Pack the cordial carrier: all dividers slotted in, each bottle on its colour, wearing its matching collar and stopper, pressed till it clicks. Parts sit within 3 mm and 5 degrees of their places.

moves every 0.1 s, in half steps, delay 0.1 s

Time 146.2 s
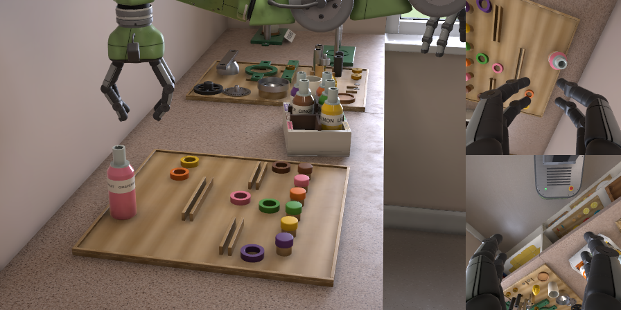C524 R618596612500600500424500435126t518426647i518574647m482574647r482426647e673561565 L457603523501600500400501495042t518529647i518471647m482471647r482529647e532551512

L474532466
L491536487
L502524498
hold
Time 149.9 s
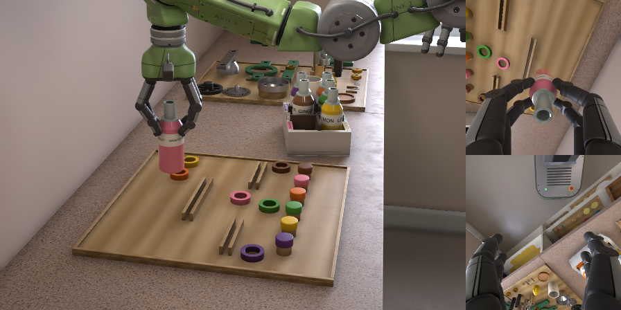C524 R618596612500600500424500435126t518426647i518574647m482574647r482426647e673561565 L473612534499600500400499496027t519522646i518478646m482478646r482521646e547564515

L590468574
L590470574500502498500
L590472574
L590472574500502498500
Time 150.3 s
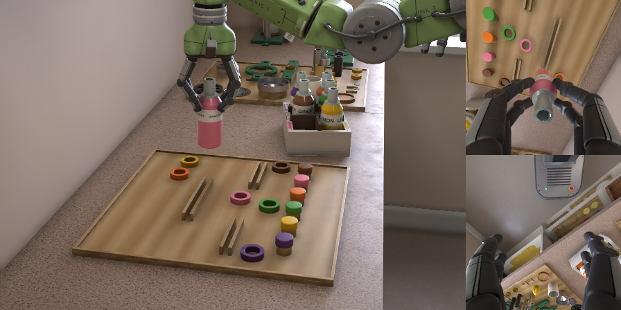C524 R618596612500600500424500435126t518426647i518574647m482574647r482426647e673561565 L490606549499600500400499497027t519522646i518478646m482478646r482521646e559566519

L590474574500502498500
L590474574500504498500
L590476574
L588478573500502498500
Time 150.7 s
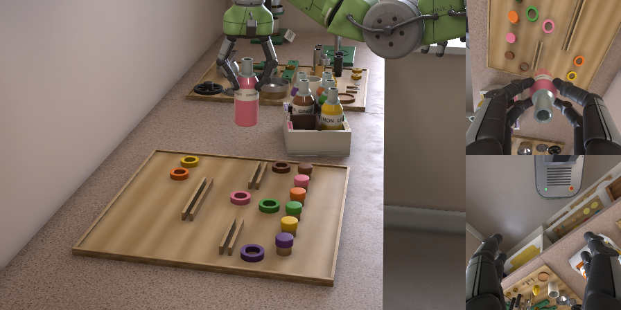C524 R618596612500600500424500435126t518426647i518574647m482574647r482426647e673561565 L508601564499600500400499499027t519522646i518478646m482478646r482521646e568565522

L588484573500502498500
L588488575
L584494575500502498500
L576502571
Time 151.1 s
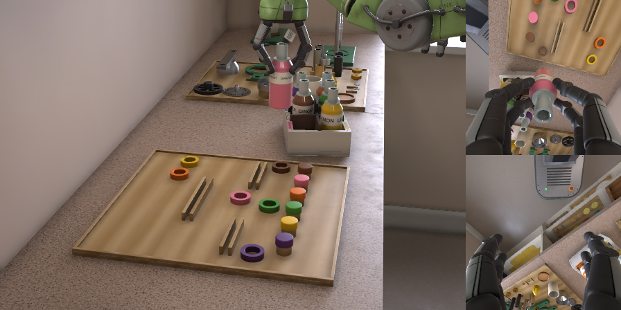C524 R619596612500600500424500435126t518426647i518574647m482574647r482426647e673561565 L525598580499600500400499500027t519522646i518478646m482478646r482521646e574563527

L559522554
L538538534
L517546513
L506540502
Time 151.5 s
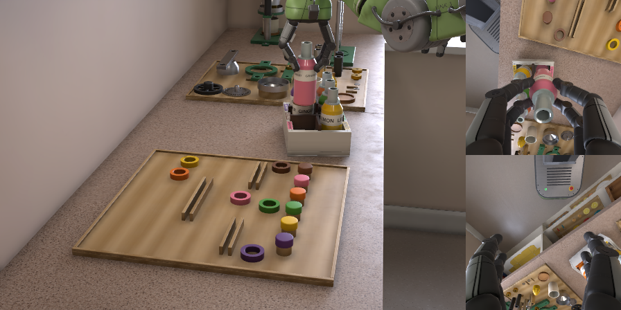C524 R619596612500600500424500435126t518426647i518574647m482574647r482426647e673561565 L537602592500600499400500501027t519522646i518478646m482478646r482521646e577567532

L500524496
hold
hold
hold
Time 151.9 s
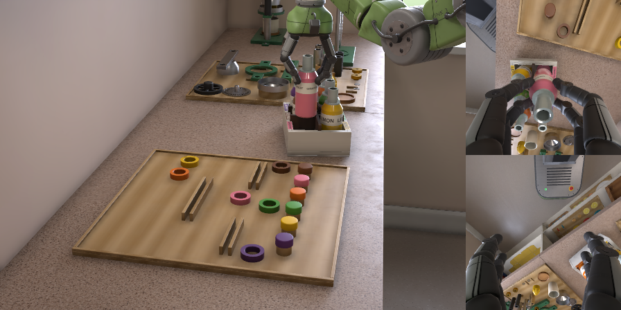C524 R618596612500600500424500435126t518426647i518574647m482574647r482426647e673561565 L538608592500600500400500501027t519522646i518478646m482478646r482521646e577571531

hold
hold
L500498498
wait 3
L500514498
L500532498500500502500e504514494
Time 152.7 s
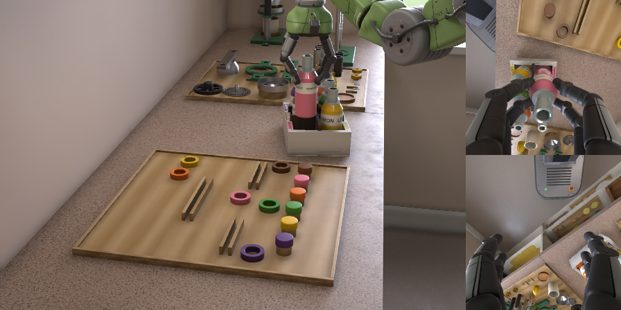C524 R619596612500600500424500435126t518426647i518574647m482574647r482426647e673561565 L537608592500600500400500501027t519522646i518478646m482478646r482521646e577571531

L500554498i501524490m501523491r501477490e507520490
L500562498500500500500i501524490m501523491r501477490
L498558498500500496500i501523491m501523492r501477491
L496540500500500494500i501523491m501523491r501477491
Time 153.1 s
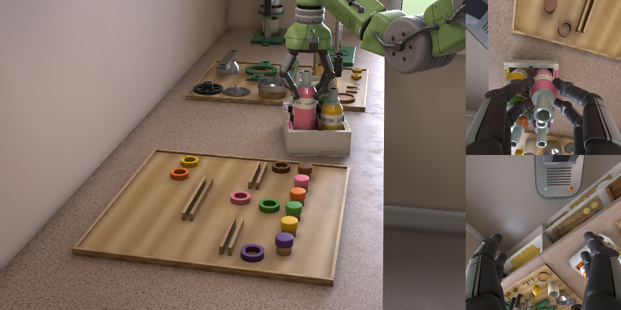C524 R619596612500600500424500435126t518426647i518574647m482574647r482426647e673561565 L537618592500600499400500501027t519522646i518479646m482478646r482521646e578575530

L496526498500500494500
L496516498502500496500
L498508498i501523491m501522491r501477491
L500504498500500498500i501524491m501523491r501477491
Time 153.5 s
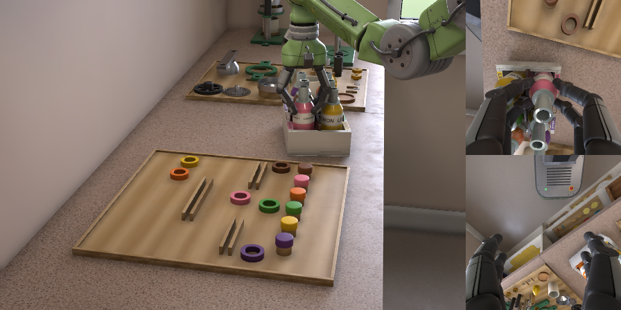C524 R619596612500600500424500435126t518426647i518574647m482574647r482426647e673561565 L536625592504600500400504501027t519522646i518478646m482478646r482521646e577577530

Li501523491m501523491r501477491
L500500498500500500500i501523491m501523491r501477491
Li501523491m501523491r501477491
Li501523491m501523491r501477491
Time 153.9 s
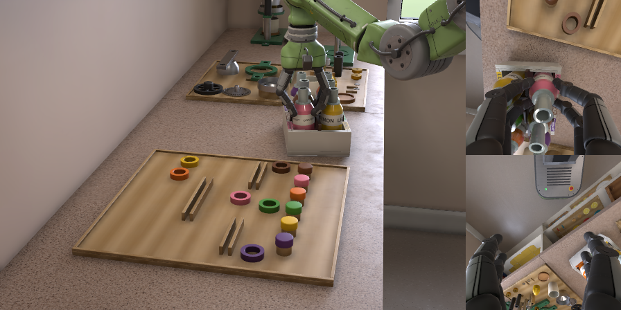C524 R619596612500600500424500435126t518426647i518574647m482574647r482426647e673561565 L536626592505600500400505501027t519521646i518478646m482478646r482521646e577577530

Lt499489496i501518494m501517494r501482494
L500502498t500496499i500506499m500506499r500494499
Lt500501500i500499500m500499500r500501500
Lt500501500i500499500r500501500
L500498498t500502500i500499500m500499500r500502500
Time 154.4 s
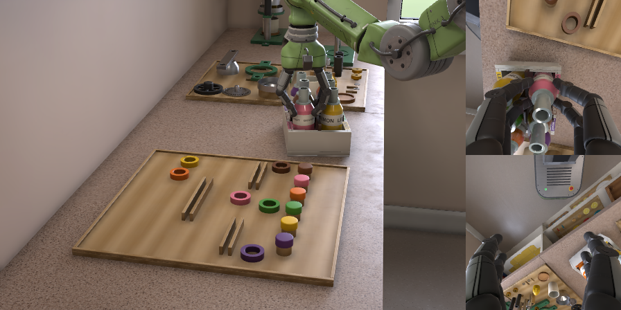C524 R619596612500600500424500435126t518426647i518574647m482574647r482426647e673561565 L536626592504600500400504501029t519522646i518477647m482476647r482522647e577577530

L500482498t500503500i500499500m500499500r500502500
L500462498t500505500i500496500m500496500r500506500
L500436498i500495499m500495500r500506500
L500420498t500503500m500497500r500504500
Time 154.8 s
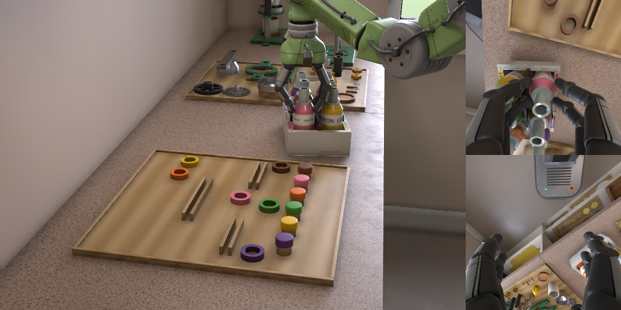C524 R618596612500600500424500435126t518426647i518574647m482574647r482426647e673561565 L536623592504600500400504501036t519526646i518474647m482474647r482525647e577576530

L489426491i500499500
L473448482
L448476469
L428494458
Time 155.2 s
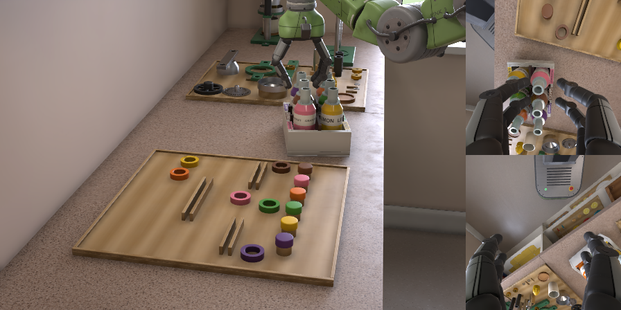C524 R619596612500600500424500435126t518426647i518574647m482574647r482426647e673561565 L534609590504600500400504501042t519529646i518471647m482471647r482529647e575570531

L415510449500498502500
L409520444
L409526444500496504500
L409528444500496504500
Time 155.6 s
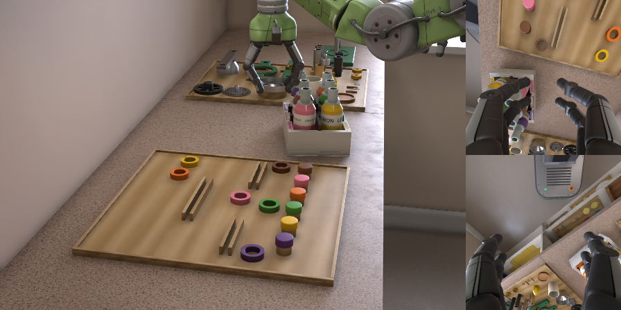C524 R618596612500600500424500435126t518426647i518574647m482574647r482426647e673561565 L517610581504600500400504500042t519529646i518471647m482471647r482529647e568569529

L411532446500496504500
L411534446
L413536447500496504500
L413538447
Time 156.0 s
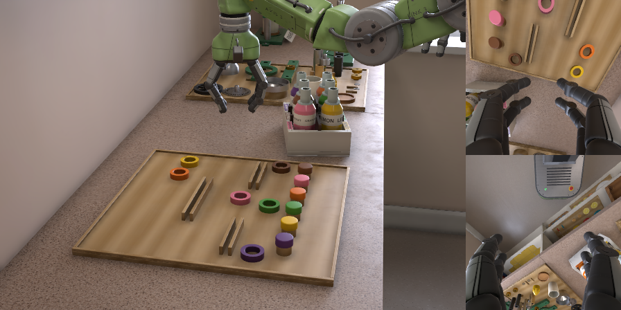C524 R619596612500600500424500435126t518426647i518574647m482574647r482426647e673561565 L498617570503600500400503498041t519529646i518471647m482471647r482529647e559570527

L413542449500496506500
L417544451
L429546456502498504500
L442546464
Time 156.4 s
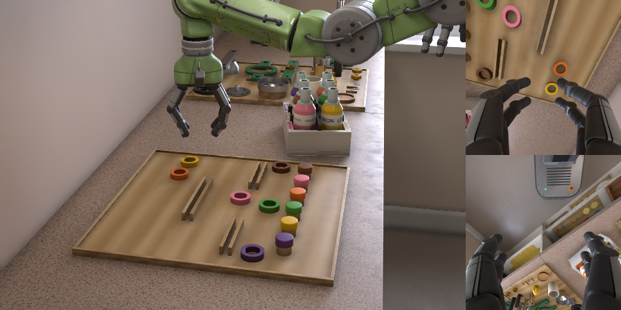C524 R618596612500600500424500435126t518426647i518574647m482574647r482426647e673561565 L481626559501600499400501495041t519529646i518471647m482471647r482529647e549568525

L465546478
L487540491
L500524500
L504506502
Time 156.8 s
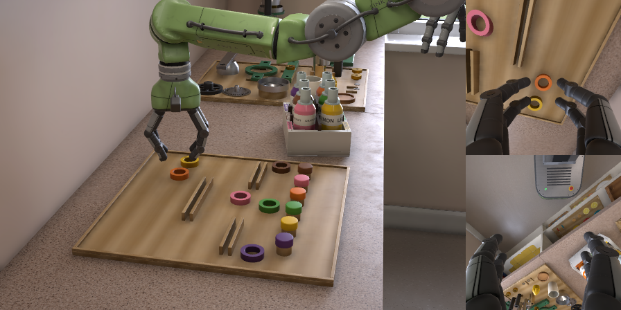C524 R618596612500600500424500435126t518426647i518574647m482574647r482426647e673561565 L472635553501600500400501495041t519529646i518471647m482471647r482529647e543566524

hold
hold
hold
hold
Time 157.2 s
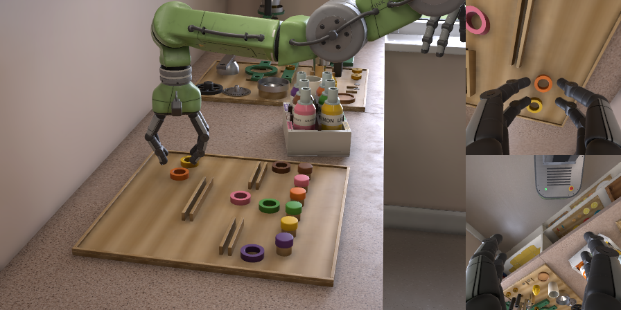C524 R618596612500600500424500435126t518426647i518574647m482574647r482426647e673561565 L472636554500600500400500495041t519529646i518471647m482471647r482529647e543567524

hold
L504498500
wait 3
L502518500t500496500i500504500m500504500r500495500
L502536500t500496499i500507498m500507498r500493498
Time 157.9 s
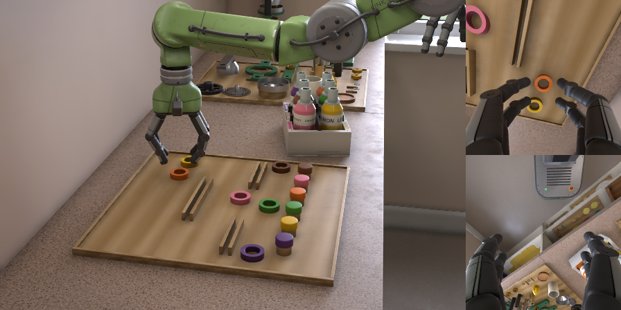C524 R618596612500600500424500435126t518426647i518574647m482574647r482426647e673561565 L472636554500600500400500495041t519529646i518472647m482471647r482529647e543567524

L504542500t500499500i500502500m500502500r500498500
L502534500t500498500i500504499m500504499r500496499e492484506
L504520500t500492498i500511497m500511497r500488497
Lt500499500i500502500m500502500r500498500
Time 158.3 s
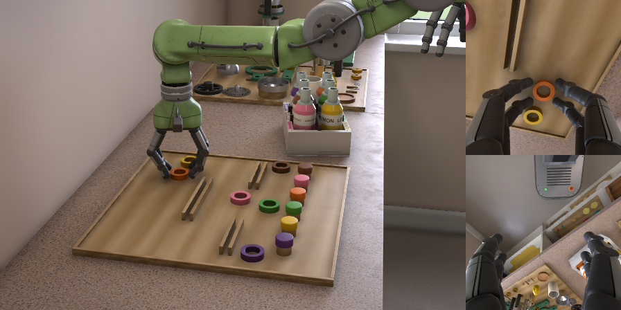C524 R618596612500600500424500435126t518426647i518574647m482574647r482426647e673561565 L472644554500600500400500495032t519525646i518477646m482477646r482523646e542566525

L504500498i500496501m500496501r500504501
Lm500494502
Lt500499501i500501501m500501501r500499501
Lt500497501
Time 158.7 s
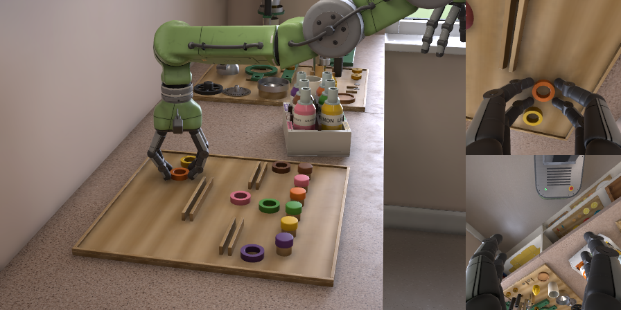C524 R618596612500600500424500435126t518426647i518574647m482574647r482426647e673561565 L472645554500600500400500495032t519524646i518477646m482476646r482523646e542565525

Lt500496500m500504500r500496500
Lt500495500i500504500m500505500r500495500
Lt500495500i500505500r500495500
Lt500495500m500504500r500495500
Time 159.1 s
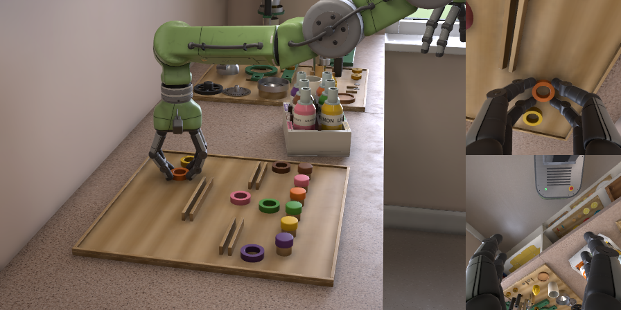C524 R618596612500600500424500435126t518426647i518574647m482574647r482426647e673561565 L472645554500600500400500495023t519520647i518480646m482481646r482519647e542565525

Lt500495500i500505500m500505500r500495500
Lt500497500i500499500r500499500
Lt500498499i500504499m500503499r500496499
Lt500494497i500511496m500509496r500490496
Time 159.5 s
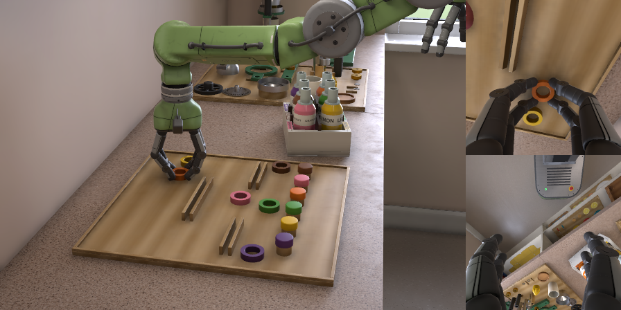C524 R618596612500600500424500435126t518426647i518574647m482574647r482426647e673561565 L472645554500600500400500495017t519515647i518483647m482484647r482516647e542565525

Lt500490495i500517493m500515493r500484493
Li500514494m500513495r500486494
L504494500m500511496
L508478502t499491497i500514495
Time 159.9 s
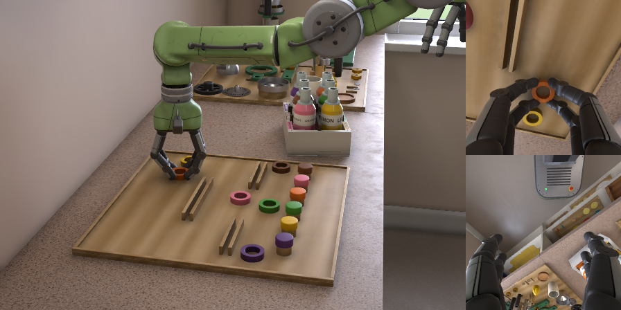C524 R618596612500600500424500435126t518426647i518574647m482574647r482426647e673561565 L472645554500600500400500495013t519514646i518485646m482487645r482513646e542565525

L513462509i500515494
L534448528m500511496
L559446546t499490496i500516493m500513495r500486494
L577446559
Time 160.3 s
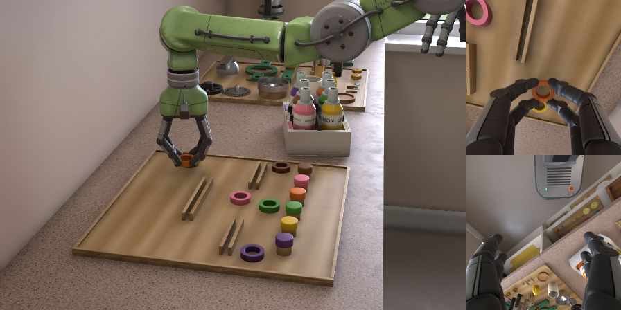C524 R618596612500600500424500435126t518426647i518574647m482574647r482426647e673561565 L475639556500600500400500495013t519514646i518485646m482487646r482513646e546567525

L582444563498502500500m500512495
L584444565
L584446567500502498500
L584448567500502498500
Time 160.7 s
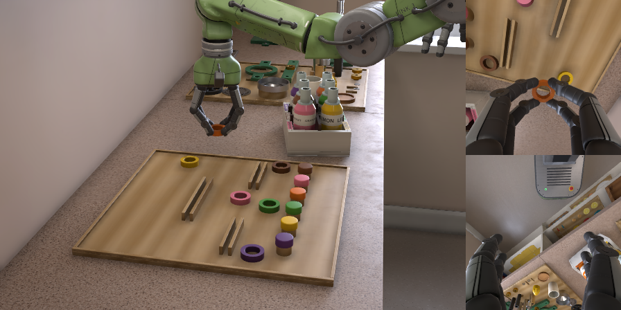C524 R619596612500600500424500435126t518426647i518574647m482574647r482426647e673561565 L493626571499600500400499496013t519514646i518485646m482487645r482513646e556570528

L586450567500504498500
L586452569
L588454569
L588454569500502498500
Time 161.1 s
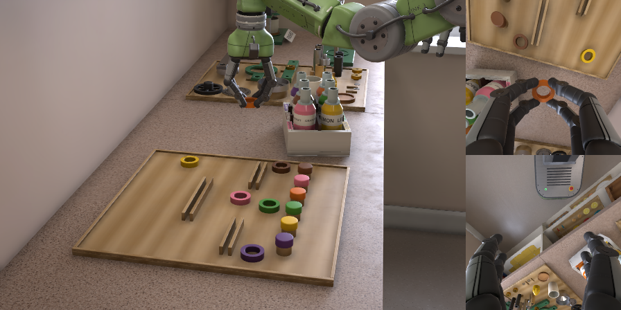C524 R619596612500600500424500435126t518426647i518574647m482574647r482426647e673561565 L509616585499600500400499498013t519514646i518485646m482487645r482513646e564569532

L586456567500504498500
L586458569
L586460569
L588460569500502500500
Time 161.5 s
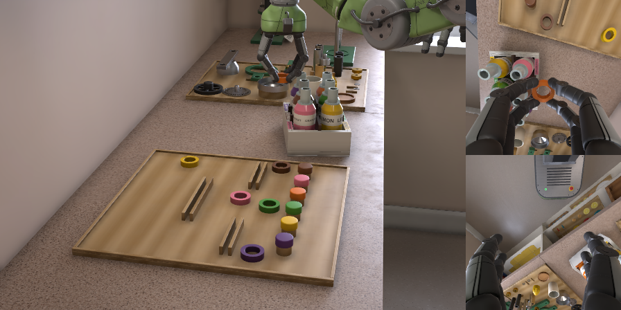C524 R619596612500600500424500435126t518426647i518574647m482574647r482426647e673561565 L527608600500600500400500499013t519514646i518485646m482487645r482513646e569566538

L586464567
L586468567502502498500
L580476563502502498500
L567496550
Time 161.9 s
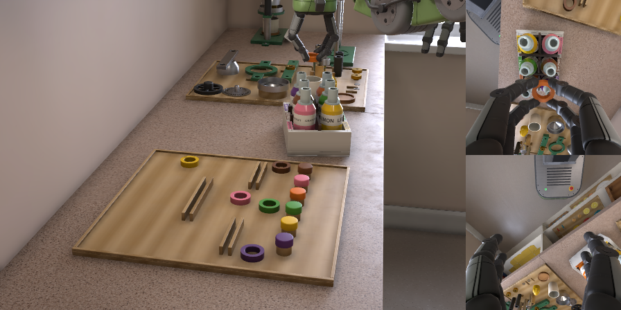C524 R619596612500600500424500435126t518426647i518574647m482574647r482426647e673561565 L542602612499600500400499500013t519514646i518485646m482487645r482513646e575562546

L548516535
L525532518
L510534507
L500524498
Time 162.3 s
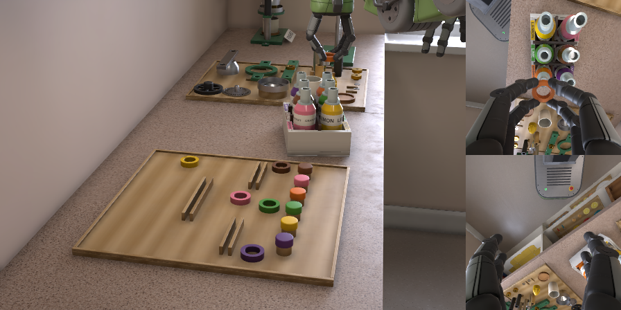C524 R619596612500600500424500435126t518426647i518574647m482574647r482426647e673561565 L553605621500600500400500501013t519514646i518485646m482487645r482513646e578563551

hold
hold
hold
hold
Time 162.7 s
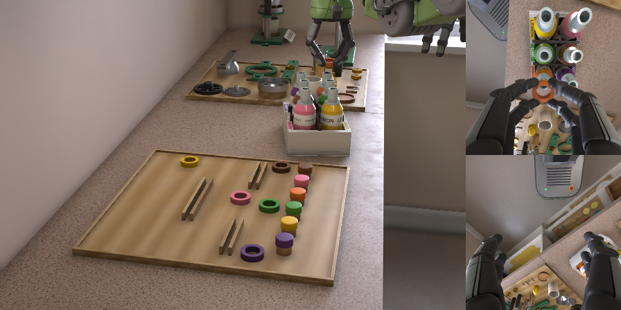C524 R619596612500600500424500435126t518426647i518574647m482574647r482426647e673561565 L552607621500600500400500501013t519514646i518485646m482487645r482513646e578564551

hold
hold
L498498496
hold
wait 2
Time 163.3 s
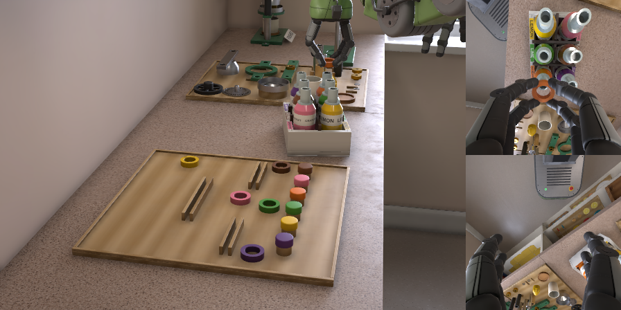C524 R619596612500600500424500435126t518426647i518574647m482574647r482426647e673561565 L552607621500600500400500501013t519514646i518485646m482487645r482513646e578564551

L500512498498500502500
L500524500496500504500t499489495i501516494m501511496r501487495
L502530500
L502528500
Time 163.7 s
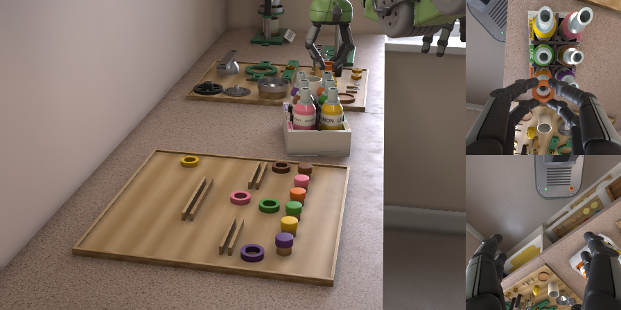C524 R619596612500600500424500435126t518426647i518574647m482574647r482426647e673561565 L552609621499600499400499501013t519514646i518485646m482487645r482513646e578565551

L500530498500500500500
L500530498i501517493m501512495r501487495
L502528498
L502522498
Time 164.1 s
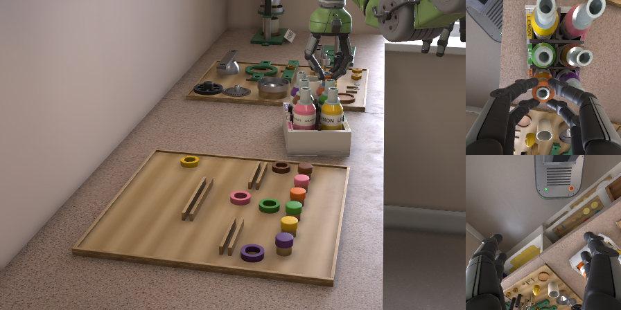C524 R619596612500600500424500435126t518426647i518574647m482574647r482426647e673561565 L552616621499600498400499501013t519514646i518485646m482487646r482512646e579567551

L500512498
hold
hold
hold
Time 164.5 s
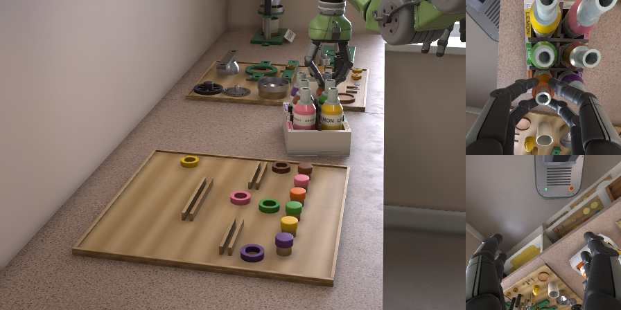C524 R619596612500600500424500435126t518426647i518574647m482574647r482426647e673561565 L552619621498600498400498501013t519514646i518485646m482487646r482513646e579568551

Lt500495498i500509497m500507498r500493498
L500498498t500500501i500501500m500501500r500499500
Lt500501500i500499500m500499500r500501500
L500494498t500501500i500498500m500498500r500501500
L500476498t500502499m500498499r500502499
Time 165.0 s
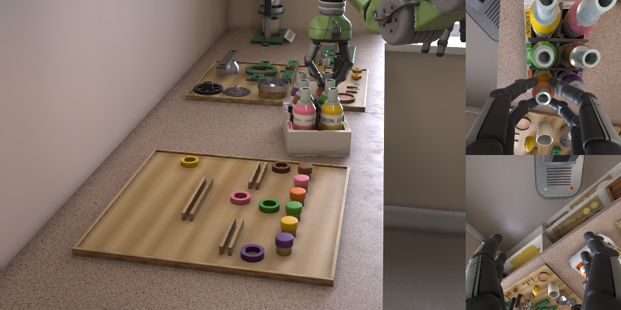C524 R619596612500600500424500435126t518426647i518574647m482574647r482426647e673561565 L552619621498600498400499501016t519515647i518483647m482485646r482514647e579568551

L500458496t500502499i500498499m500498499r500502499
L493444490t499508500i500493500m500491500r500509500
L477444483i500491500r500511501
L452456467i500495501m500494501r500507501
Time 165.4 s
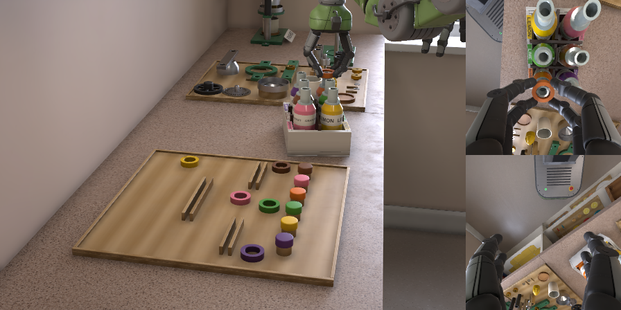C524 R619596612500600500424500435126t518426647i518574647m482574647r482426647e673561565 L552612621498600498400498501023t519519646i518480646m482482646r482518646e578566551

L429476452i500499500
L411496442500498500500
L404508438
L402518436500498500500
